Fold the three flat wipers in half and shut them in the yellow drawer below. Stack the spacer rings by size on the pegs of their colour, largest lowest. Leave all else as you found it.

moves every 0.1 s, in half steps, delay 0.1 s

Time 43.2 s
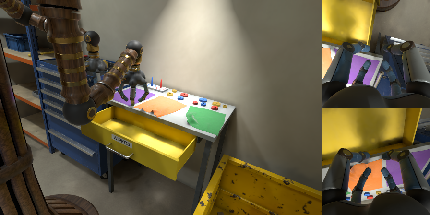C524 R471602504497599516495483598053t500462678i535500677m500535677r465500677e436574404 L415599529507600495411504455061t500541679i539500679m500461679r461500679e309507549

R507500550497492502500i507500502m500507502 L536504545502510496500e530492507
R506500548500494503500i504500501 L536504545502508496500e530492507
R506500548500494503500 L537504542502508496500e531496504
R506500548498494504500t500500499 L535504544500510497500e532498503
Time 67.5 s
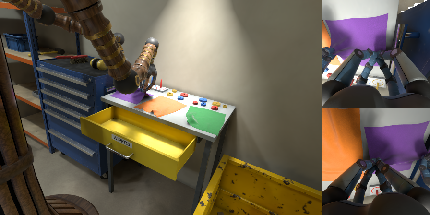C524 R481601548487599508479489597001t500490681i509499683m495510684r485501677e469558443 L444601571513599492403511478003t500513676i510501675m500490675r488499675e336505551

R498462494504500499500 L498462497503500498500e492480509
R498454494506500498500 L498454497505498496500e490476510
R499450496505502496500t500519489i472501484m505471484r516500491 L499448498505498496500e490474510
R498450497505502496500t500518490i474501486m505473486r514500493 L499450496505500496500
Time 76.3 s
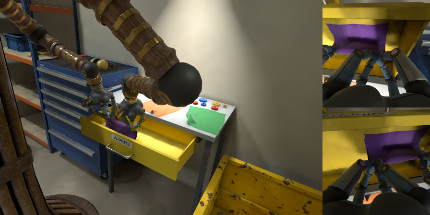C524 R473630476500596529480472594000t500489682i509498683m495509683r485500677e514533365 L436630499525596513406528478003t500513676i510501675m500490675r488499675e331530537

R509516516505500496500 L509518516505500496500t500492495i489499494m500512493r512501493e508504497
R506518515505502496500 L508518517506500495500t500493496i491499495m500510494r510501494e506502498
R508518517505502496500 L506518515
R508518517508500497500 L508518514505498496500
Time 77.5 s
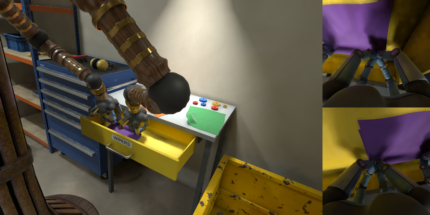C524 R479643487507592539479464591000t500489682i510497684m495508683r485499677e509540368 L443643510532592523409536480003t500513676i509501675m500490675r488500675e333535532

R499500498502500499500 L499500498502500499500
R497498500
hold
hold
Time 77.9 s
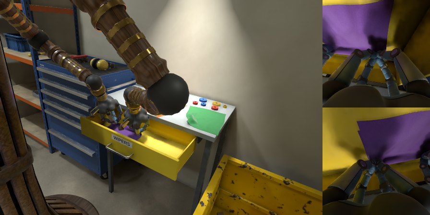C524 R480643487507592540479463590000t500490682i510499683m495509683r485500677e508541368 L443643510532592524409537480003t500513676i510501675m500490675r488499675e333536532

L498498501
hold
L498498501
hold
hold
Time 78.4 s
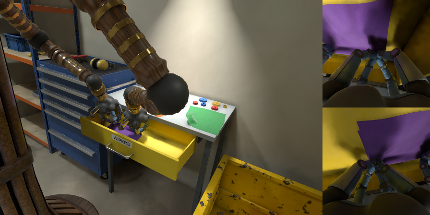C524 R480643487508592540479463590000t500490682i510499683m495509683r485500677e508541368 L443643511532592524409537480003t500513676i510501675m500490675r488500675e333536532

hold
Rt500515491i477501488m504478488r512500493 Lt500495497i494499496m500508495r508500495
R498496497t500502495i493501494m504494495r502500497 L499496498t500503500i504499500m500497500r498500500
Rt500488498i512501498m504512498r491500500 L498496497t500512502i515499503m500485503r488500503
Rt500484499i519501497m504518497r487500502 Lt500515502i518499504m500482503r484500503
Rt500484500i521502497m505527499r486500503 L496498498
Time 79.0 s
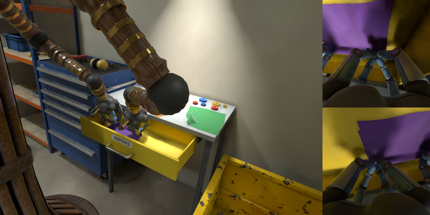C524 R480643487508592540479463590004t500486679i512499683m496510682r483500676e508541368 L443643510532592524409537480012t500517677i514501675m500486676r484500676e333536532

R496496498t500491499i514501497m502515498r492500502 L496496498
Ri505500499m501505499r497500501
R498496497m500498499
hold
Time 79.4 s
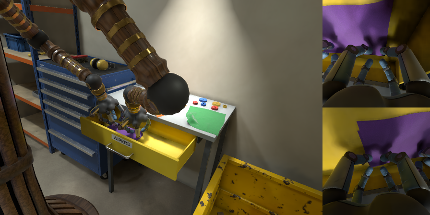C524 R479642487508592540479463590040t500471679i530500678m500531679r471500679e508541368 L443642510532592524409537480037t500529678i528500679m500472678r472500678e333536532

Ri499500500r501500500
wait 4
L498498497
hold
hold
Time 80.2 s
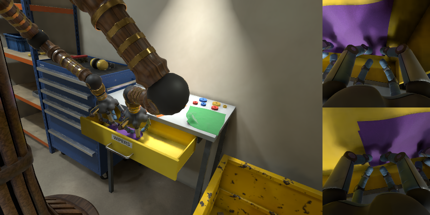C524 R480642487508592540479463590039t500471678i529500679m500529679r471500679e508541367 L443642510532592524409537480037t500529678i529500679m500472678r471500678e333536532

hold
R496488498 L495488496e502490509
R495476494498500501500 L494476495497500500500
R493462490496500501500 L494462492494500502500
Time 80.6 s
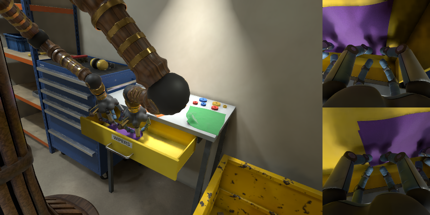C524 R479641486508592540479463590039t500471678i529500679m500529679r471500679e508540367 L442641510532592524409537480037t500529678i529500679m500472678r471500678e333535532

R490452490494500502500 L493452490494500502500
R493450490494500505500 L493450490494502505500
R494450489494498505500e520480503 L494450489494502505500
R494450489492498503500 L496448491494502505500
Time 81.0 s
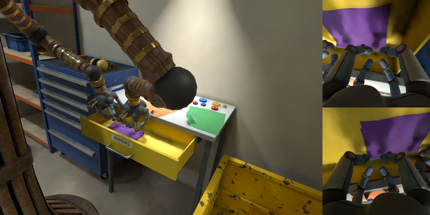C524 R478631484505593536480466592039t500471678i529500679m500529679r471500679e512536367 L441631507530593519408534479037t500529678i529500679m500472678r471500678e332531536

R494450489492498503500 L496450491494502505500e506470521
R494448492494498505500 L494450489494500505500e506470521
R494448492494498505500 L496448491492500503500
R494448492494500505500 L494450492494502505500
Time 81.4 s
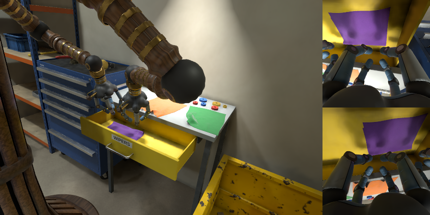C524 R477620482502595531480470593039t500471678i529500679m500529679r471500679e516532367 L440620505527595514407530478037t500529678i529500679m500472678r471500678e332525540

R494452492492500503500 L494452492494502505500
R495460494492498503500 L496460491494500505500
R495472494495498504500 L496470495
R496486495 L498484497498502501500
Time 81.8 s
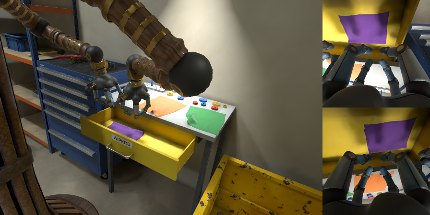C524 R476610480499596526480474594039t500471678i529500679m500529679r471500679e520527368 L440610503524596510406526477037t500529678i529500679m500471678r471500678e332521543

R499494498
hold
hold
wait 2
B501497497
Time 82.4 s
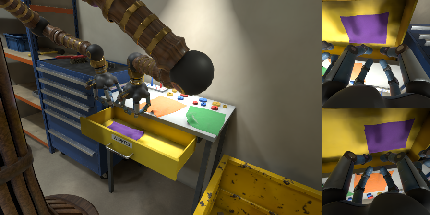C524 R477609480498597526480474595039t500471678i529500679m500529679r471500679e521526368 L439609503524597509406525478037t500529678i529500679m500472678r471500678e332520544

B503488487
B506476473
B509465460
B511456451
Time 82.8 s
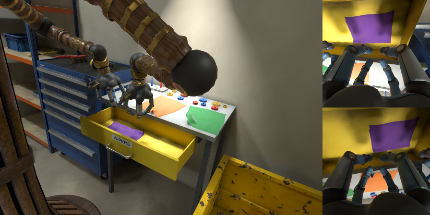C524 R483609475500597525483475595039t500471678i529500679m500529679r471500679e525526361 L447609500525596508405526482037t500529678i529500679m500472678r471500678e343520544

B512449444
B513447442
B512450443
B510455449
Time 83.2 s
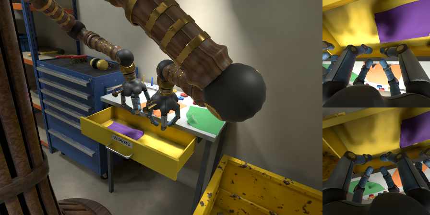C524 R517610450503597525499475597039t500471678i529500679m500529679r471500679e537526331 L485609480525597504403525498037t500529678i529500679m500472678r471500678e388520541

B509463458
R490496503 B507474469
B504486483
hold
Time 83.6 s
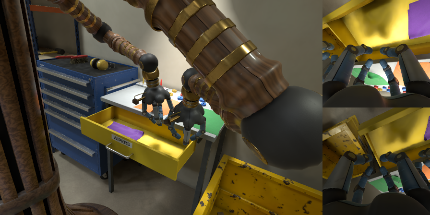C524 R538609426506597525512474596039t500471678i529500679m500529679r471500679e542526306 L511609460525597501404525510037t500529678i529500679m500471678r471500678e422520534

hold
hold
hold
hold
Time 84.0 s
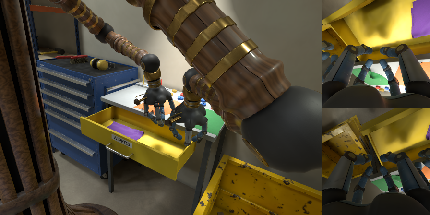C524 R538609426507597525513474596039t500471678i529500679m500529679r471500679e543526305 L511609460526597501404526511037t500529678i529500679m500471678r471500678e424520534

hold
hold
hold
hold
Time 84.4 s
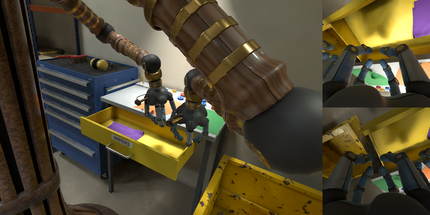C524 R539609425507597525513474596039t500471678i529500679m500529679r471500679e543526305 L512609459526597501404525511037t500529678i529500679m500471678r471500678e425520534

R506494509499496502500t500494501i506500500m500506500r494500500 L503494507497496501500t500506500i506500500m500494500r494500500
R521490519499492502500t500489501i512500500m500512500r488500500 L513488513496490502500t500512500i512500500m500488500r488500500
R535486527498486503500t500488500i513500500m500513500r487500500 L521482523496484502500t500513500i513500500m500487500r487500500
R542484537497482505500 L526478529493482503500
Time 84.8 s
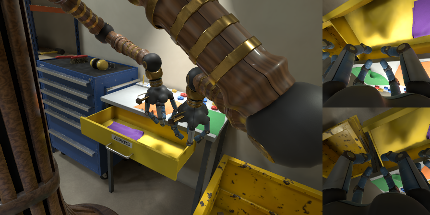C524 R541608427506597524510475596049t500465679i534500679m500534679r467500679e546525307 L513608461525597500403525507048t500535678i534500679m500467678r466500678e424520534

R545480541497482505500 L529478533492480502500
R544478543498482506500 L529480533493478503500e504496501
R544480543498482506500 L529482533493478503500e510494499
R545482541497482505500 L531484533493482503500e508496498
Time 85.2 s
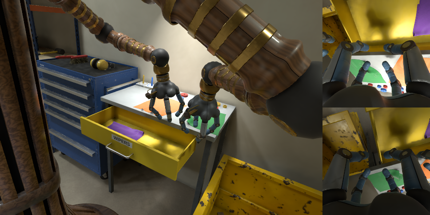C524 R551605436498597522498478597066t500457679i543500679m500543679r458500679e556519317 L520604468523597499403522491065t500543678i542500679m500458678r457500678e424520534

R542484542497482505500 L531488533494486501500e508498498
R542486545498484503500 L531492533496488499500e511496498
R541490546498488503500 L532494531496490499500e512496496
R538494549498492503500 L534496532497490498500e513496494
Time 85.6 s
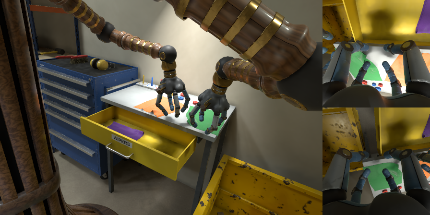C524 R561602445491598519486480597066t500457679i543500679m500543679r458500679e564513329 L527602475521598497404520478066t500543678i543500679m500458678r457500678e426519534

R538498549499492502500 L533500534498490499500
R536500550499492502500 L533500534497490501500
R536500550499494502500 L534500532496490499500
R536500550499494502500 L534502532497490498500
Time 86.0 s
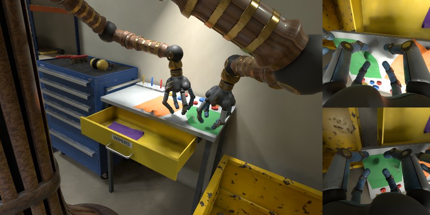C524 R569601456487598516480481596066t500457679i543500679m500543679r458500679e569511342 L535602482521598496406519471066t500543678i543500679m500458678r457500678e429518533

R536500550499492502500 L533502534498490499500
R535502552497492501500e512488577 L533500534497490501500e524492492
R537502553497494501500 L534500532496490499500e523490494
R537500553499494502500 L536500533497490498500
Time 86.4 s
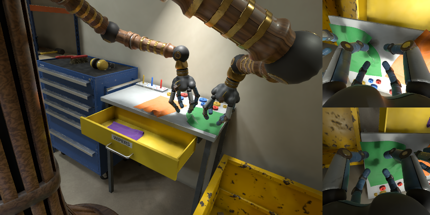C524 R578602467483598514474483595066t500457679i543500679m500543679r458500679e571510357 L543602489521598495409517463066t500543678i543500679m500458678r457500678e433518531

R535500552498492503500 L534500532498490499500
R533500548497492501500 L532500531498490499500
R527500539498494499500 L526500526498492499500
R518500526500496500500 L517500518498494499500
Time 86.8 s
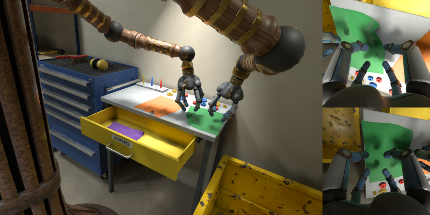C524 R587603479480597510469484594066t500457679i543500679m500543679r458500679e571508374 L552603497521598494412516456066t500543678i543500679m500458678r457500678e437517529

R508498513 L506498509
hold
L497498498
hold
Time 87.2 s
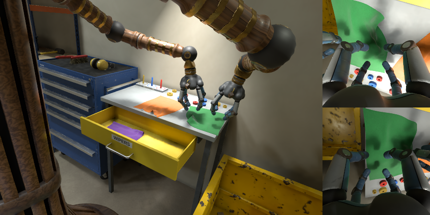C524 R590603483479597510468484593066t500457679i543500679m500543679r458500679e571508379 L555603499521597493413516453066t500543678i543500679m500458678r457500678e439517528

hold
hold
R494504501 L498504499
R494510501 L501510498
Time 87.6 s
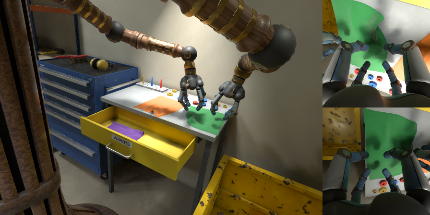C524 R590603483480597510468484593066t500457679i543500679m500543679r458500679e571508379 L555603499521597494413516453066t500543678i543500679m500458678r457500678e439517528

R492516502e496504521 L503516499
R491522503 L503520499
R489524505 L504524498e516504487
R488522504 L506524499e516502487
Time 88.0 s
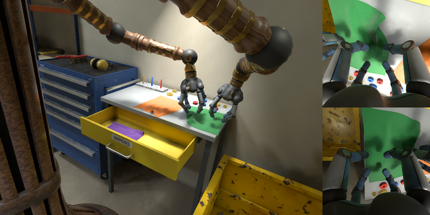C524 R588608483480597510468484593066t500457679i543500679m500543679r458500679e570509381 L556608499521597493413516453066t500543678i543500679m500458678r457500678e440518526

R491516503 L504516501498498499500
R493512503 L501510498
L498504499
hold
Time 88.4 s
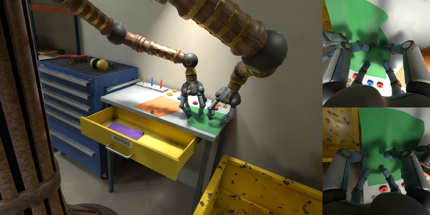C524 R587612484480597510468484593066t500457679i543500679m500543679r458500679e568511382 L557612498521597493413516452066t500543678i543500679m500458678r457500678e442519524

L497498501
R497498498
hold
hold
R497498501 L497500501
